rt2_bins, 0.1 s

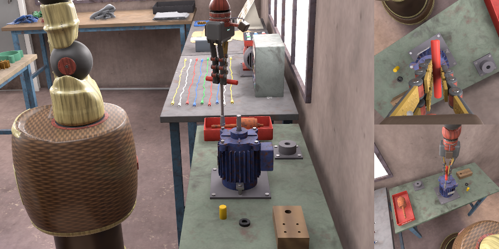R 486 -83 354, 0 1 -100, 69 73 0, 13. Base. Camera 153 -1464 796, 14 91 -39, 98 -18 -5

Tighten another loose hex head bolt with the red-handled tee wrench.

0 128 128 126 128 128 128 255 128 128 128
